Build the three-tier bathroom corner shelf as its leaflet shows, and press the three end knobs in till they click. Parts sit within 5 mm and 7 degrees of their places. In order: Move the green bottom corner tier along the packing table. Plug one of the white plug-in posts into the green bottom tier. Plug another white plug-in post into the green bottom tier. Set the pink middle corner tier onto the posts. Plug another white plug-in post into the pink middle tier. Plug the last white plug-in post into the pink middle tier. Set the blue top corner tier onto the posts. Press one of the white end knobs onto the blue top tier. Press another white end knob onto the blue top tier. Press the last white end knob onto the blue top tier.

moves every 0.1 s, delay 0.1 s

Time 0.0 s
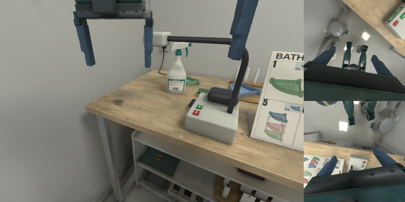C529 R544510296501600500401500510110e596481248 L484518322500600501599500489110e427480277 E506528

hold
R500499500 L500499500
R500495500e500495500 L500495500e500495500
R500490500e500489500 L500490500e500489500
R500485500e500484500 L500485500e500484500
R500481500e500481500 L500481500e500481500
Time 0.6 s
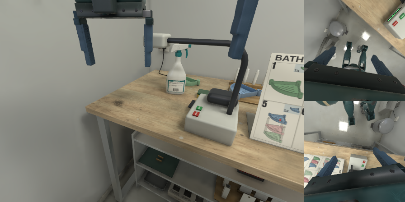C529 R544510296501600500401501510110e596480248 L484517322500600501599500489110e427479277 E506528

R500477500e499479500 L500477500e500479500
R500474500e498478501 L500474500e502479500
R500476500e499479500 L500476500e501480500
R500480500e500480500 L500480500e500480500
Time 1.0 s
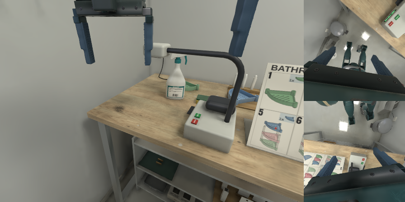C529 R544509296500600500401500510110e595479248 L484516322500600501599500489110e427479277 E506528

R500480500e500480500 L500480500e500480500
R500480500e500480500 L500480500e500480500
R500480500e501480500 L500480500e500480500
R500480500e500480500 L500480500e500480500
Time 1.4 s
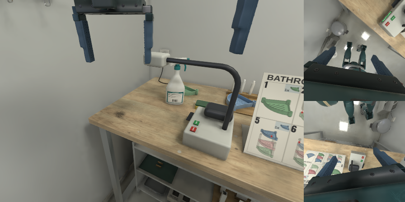C529 R544508296501600500401500510110e595479248 L484516322500600501599500489110e427479277 E506528

R500481500e500480500 L500481500e500480500
R500480500e500480500 L500480500e500480500
R500480500e500480500 L500480500e500480500
R500481500e501480500 L500481500e500480500
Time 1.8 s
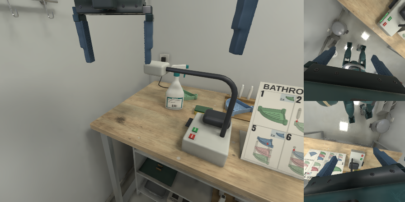C529 R544508296501600500401500510110e595479248 L484516322500600501599500489110e427479277 E506528

R500480500e500480500 L500480500e500480500
R500481500e500480500 L500481500e500480500
R500481500e500480500 L500481500e500480500
R500480500e500480500 L500480500e500480500
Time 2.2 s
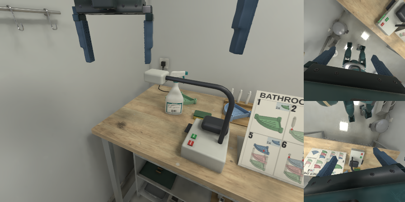C529 R544509296501600500401501510110e595479248 L484516322500600501599500489110e427479277 E506528

R500480500e500480500 L500480500e500480500
R500480500e500480500 L500480500e500480500
R500480500e500480500 L500480500e500480500
R500480500e500480500 L500480500e500480500
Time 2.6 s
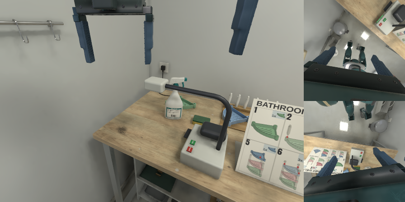C529 R544509296500600500401500510110e595479248 L484516322500600501599500489110e427479277 E506528

R500480500e500480500 L500480500e500480500
R500482500e501481500 L500482500e499480500
R500484500e502481500 L500484500e498480500
R500489500e502484500 L500489500e498484500
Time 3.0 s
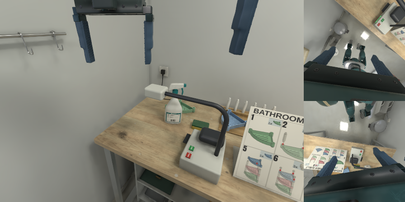C529 R544509296500600500401500510110e595479248 L484516322500600501599500489110e427479277 E506528

R500494500e501491500 L500494500e499491500
hold
hold
E499500
E486501
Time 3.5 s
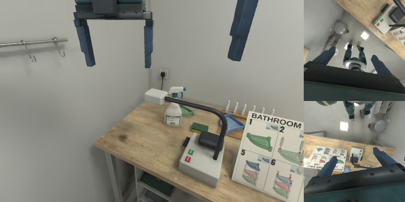C529 R544510296500600500401500510110e596481248 L484518322500600500599500489110e427480277 E506528

E461504
E428507
E396510
E371512
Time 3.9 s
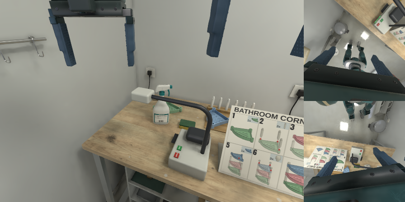C530 R530510303500600500400500491110e590480266 L466517317500600501600500508110e419480262 E495529

E358513
E358514
E370513
E393510
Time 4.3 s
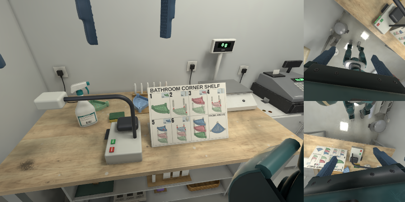C533 R482509307500600501423500436110e552479310 L421516282500600501578500563110e413478210 E460533

E425507
hold
hold
hold
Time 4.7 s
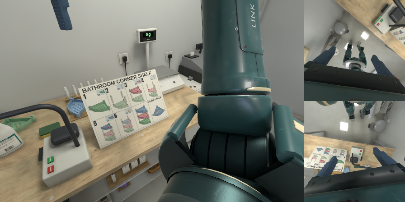C535 R458508297500600501447500415110e524478322 L408515255500600500554500584110e423478183 E442534

hold
hold
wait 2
B501499502
B506496511
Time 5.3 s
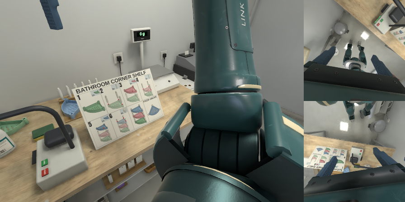C535 R457508297500600501448501415110e522478322 L408515254500600500553500585110e423478183 E442534

B513491523
B521487536
B527483547
B533480558
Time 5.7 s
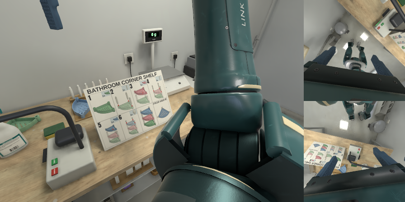C535 R457508297500600501448500415110e522478322 L408515254499600500553500585110e423478183 E442534

B538477566
B541475571
B543474574
B544474575
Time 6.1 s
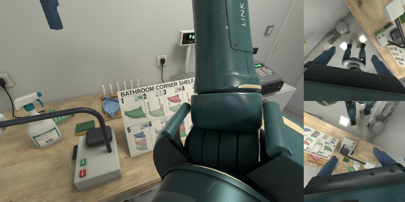C535 R457508297500600501448500415110e522478322 L408515254500600500553500585110e423478182 E442534

B543475574
B540476570
B538478566
B534480559
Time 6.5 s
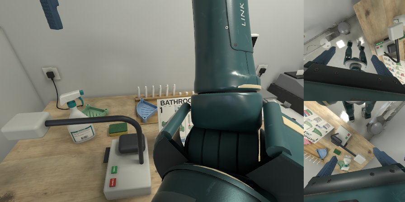C535 R457508297500600501448500415110e522478322 L408515254500600500553500585110e423478182 E442534

B527483548
B520487537
B514491524
B507495512
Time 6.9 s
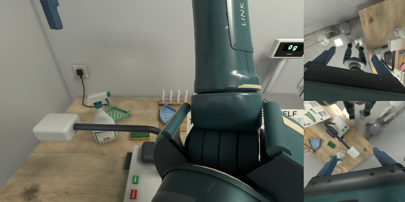C535 R457508297500600501448500415110e523478322 L408515254500600500553500585110e423478182 E442534

hold
hold
hold
hold
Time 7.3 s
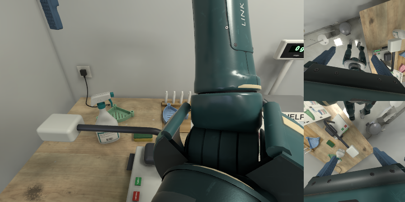C535 R457508297500600501448501415110e522478322 L408515254500600500553500585110e423478183 E442534

hold
R501504507499504500460
R504508514499508499460
R506513523499513499460
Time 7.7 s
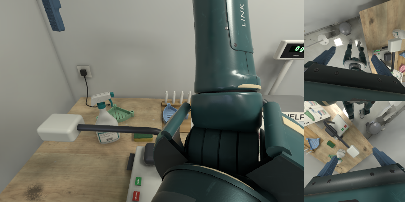C535 R458510300500600500443500418098e524479324 L408515254500600500553500585110e423478183 E442534

R507516529498516499460
R508518532498518499460
R508519532498519498460e511518520
R508518532498519498460e510518519
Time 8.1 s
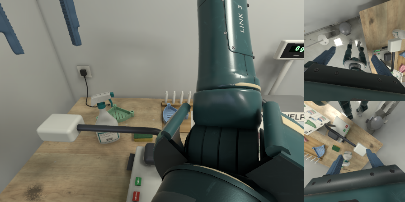C535 R461517312502600496423499436062e529486332 L408515254500600500553500585110e423478183 E442534

R507518533498518498462e510519518
R508518532498518499500e510521518
R509518532498518499500
R509518532498519498500
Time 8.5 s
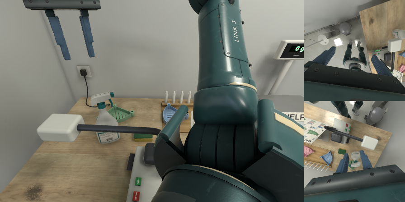C535 R465525327502600492409499460026e534495339 L408515254500600500553500585110e423478182 E442534

R508518532498519498500
R508518532498518499500e510520512
R509517532498518500500e511523513
R510517531497518500500e512521510
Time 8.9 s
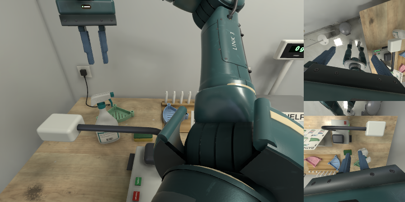C535 R469533341501599488401499487024e539503345 L408515254500600500553500585110e423478183 E442534

R509517531496518500500e513518507
R509517531496518501500e512519507
R509516530496518501500e511522508
R510517531496518501500
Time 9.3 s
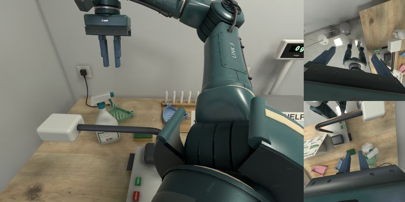C535 R473540354496598482401498515024e544512348 L408515254500600500553500585110e423478183 E442534

R510517531496518501500
R509518530496519501500
R507519528496519501500
R504520526496518501500
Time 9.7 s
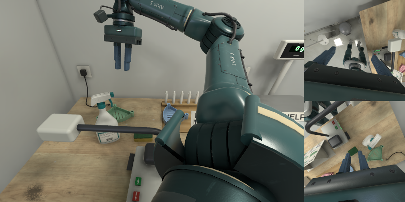C535 R477548367488597478409498542024e548519350 L408515254500600500553500585110e423478183 E442534

R503522526496518501500
R502523525497518501500
R501524524498518501500
R499525524499518501500
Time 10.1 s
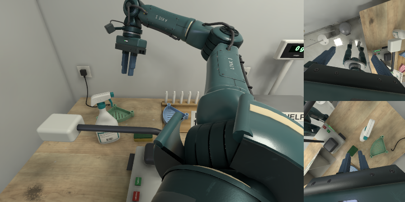C535 R478558378480595477424500565024e549524351 L408515254500600500553500585110e423478182 E442534

R498526523500519500500e501515503
R497527522500519500500
R496528522500519501500
R494529521501519501500
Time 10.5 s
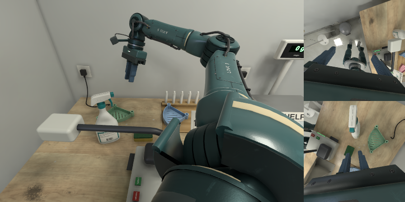C535 R477570388474595483446500584024e549529352 L408515254500600500553500585110e423478183 E442534

R494530520501519500500
R493531519500519500500
R492531519500519501500
R492531519500518501500
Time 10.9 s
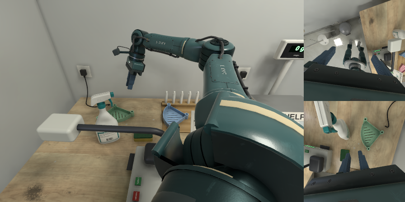C535 R474584396470595491472500596024e547531353 L408515254500600500553500585110e423478183 E442534

R493531519501519501500e492508504
R492531519501519501500e493512503
R492531519500519501500e489508503
R493532518500518501500
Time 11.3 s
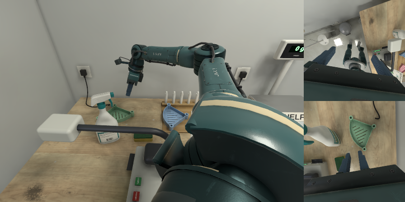C535 R470598405468595500500500600024e543535354 L408515254500600500553500585110e423478183 E442534

R493531518500518500500
R493531518500519500500
R492531519501519501500
R493531518501518501500
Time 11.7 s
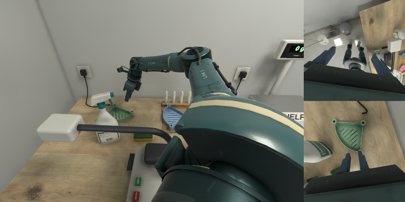C535 R467612413468594509528500596024e535538356 L408515254500600500553500585110e423478183 E442534

R494529517500517501500
R495523514500514500500
R496516510501510500500
R498509506501506500500
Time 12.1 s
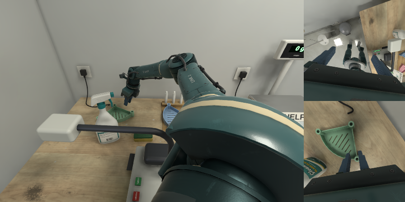C535 R465622419471594516547500588024e526543356 L408515254500600500553500585110e423478182 E442534

R500503502
hold
hold
hold
hold
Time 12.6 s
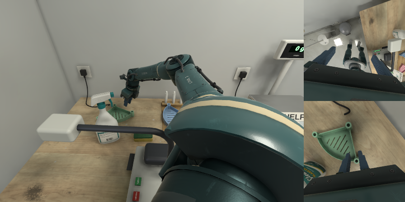C535 R465623419471594517549499587024e526543356 L408515254500600500553500585110e423478183 E442534

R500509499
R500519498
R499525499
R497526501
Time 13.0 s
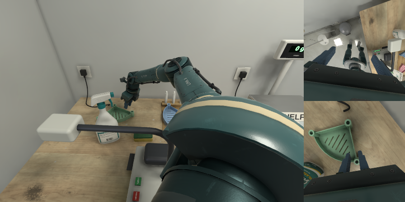C535 R465629419471594517549499587024e524547356 L408515254500600500553500585110e423478183 E442534

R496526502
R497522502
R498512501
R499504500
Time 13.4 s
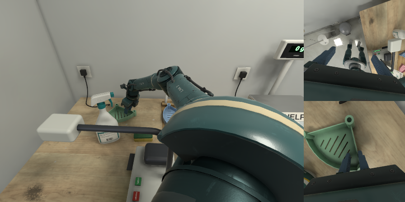C535 R464638419471594517549499587024e518553355 L408515254500600500553500585110e423478182 E442534

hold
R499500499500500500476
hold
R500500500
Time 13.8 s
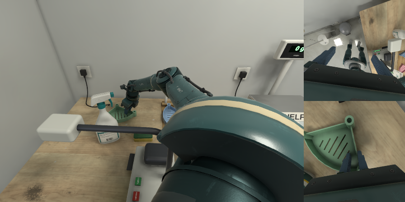C535 R464638419471594517549499587012e518553355 L408515254500600500553500585110e423478182 E442534

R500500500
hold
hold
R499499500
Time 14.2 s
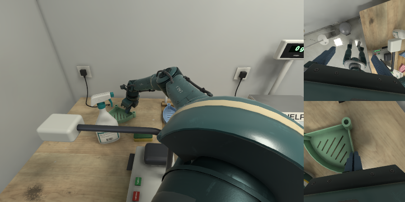C535 R464638419471594517549499587002e518553355 L408515254500600500553500585110e423478183 E442534

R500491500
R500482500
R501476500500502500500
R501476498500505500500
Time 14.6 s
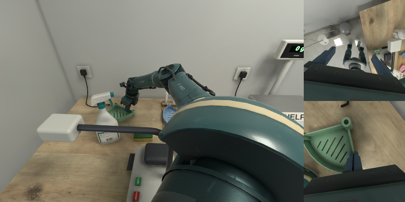C535 R464632419471594517550499587002e521549356 L408515254500600500553500585110e423478183 E442534

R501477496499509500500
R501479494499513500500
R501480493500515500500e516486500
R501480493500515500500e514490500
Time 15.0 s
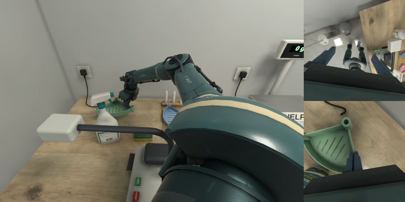C535 R464623417475594522565499576002e527542356 L408515254500600500553500585110e423478183 E442534

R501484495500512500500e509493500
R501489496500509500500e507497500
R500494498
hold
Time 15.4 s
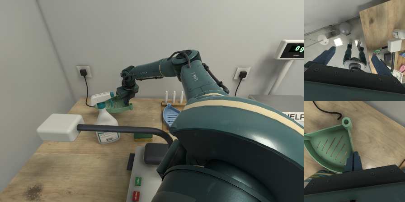C535 R464617415478594526574499567002e530540356 L408515254500600500553500585110e423478183 E442534

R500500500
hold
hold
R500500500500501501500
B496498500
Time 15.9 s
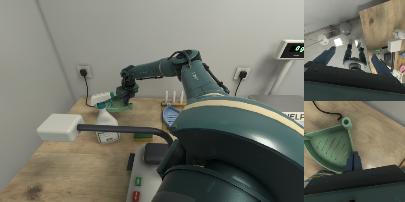C535 R464617415478594526575499567002e530540356 L408515254500600500553500585110e423478183 E442534

R500500500500500500500 B486493499
B473485499
B462478498
B454474498
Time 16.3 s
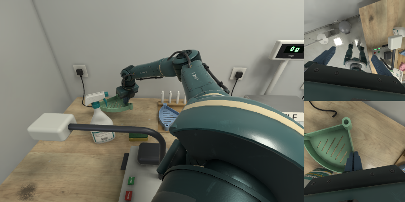C535 R464617415478594526575499567002e531540356 L408515254500600500553500585110e424478183 E442534

R502499500 B452473498
B455474499
B462478499
B473484499
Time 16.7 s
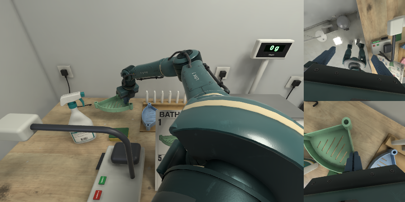C535 R464617415478594526575500567002e530540356 L408515254499600500553500585110e423478183 E442534

B487493499
hold
hold
hold
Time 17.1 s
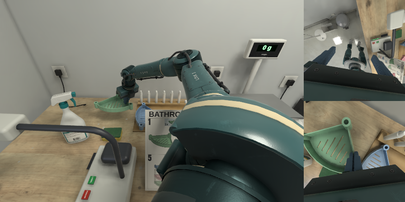C535 R464617415478594526575499567002e531540356 L408515254500600500553500585110e424478183 E442534

hold
hold
hold
hold
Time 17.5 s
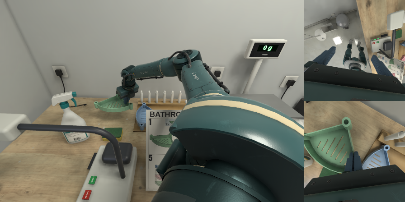C535 R464617415478594526575499567002e531540356 L408515254500600500553500585110e423478183 E442534

R500501499500504500500
R501503498500508500500
R500506497500512500500
R499508496500515500500e498504500
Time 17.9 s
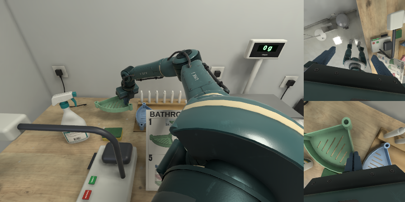C535 R464619415481594528582499558002e530539356 L408515254500600500553500585110e423478183 E442534

R500509495500517500500
R501508496500517500500
R500508495501517500500
R500509495501518500500
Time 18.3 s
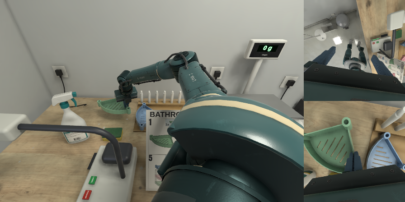C535 R464623413489594532594499535002e527541356 L408515254500600500553500585110e423478182 E442534

R500510495500518500500
R500511495500517500500
R501514496500514500500e492510500 Le501500500
R500517496500511501500
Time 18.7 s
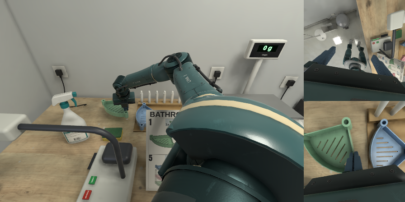C535 R465628411497594534599499511002e523543356 L408515254500600500553500585110e424478183 E442534

R500521498500506501500
R500522500
R500520500
R500514500
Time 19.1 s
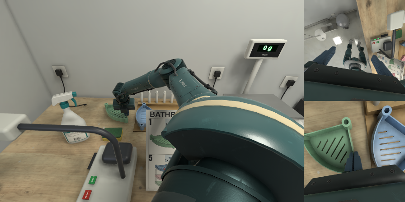C535 R465637410499594534600499505002e520548356 L408515254500600500553500585110e424477183 E442534

R500506500
hold
R500501500
hold
R500502500500501500522
hold
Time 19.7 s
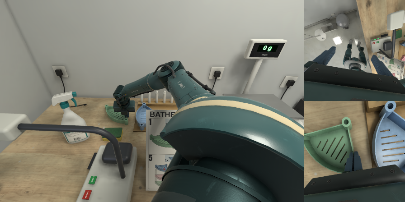C535 R465638410498594534600500505002e519548356 L408515254500600500553500585110e424477183 E442534

hold
hold
hold
hold
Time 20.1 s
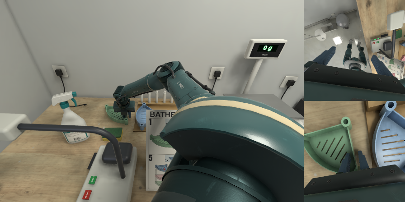C535 R465639410499594534600500505024e519549356 L408515254500600500553500585110e424477183 E442534

R500498500
R500488498
R501477497501500500510
R503468498
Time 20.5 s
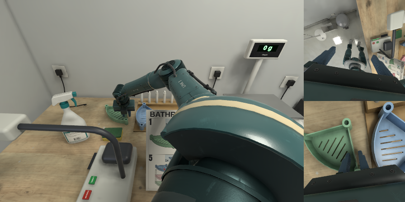C535 R465633409499594535600500505029e522546356 L408515254500600500553500585110e424477183 E442534

R506464502503500499500
R511469514509501499500
R516477525515502500500
R519483531518503500500
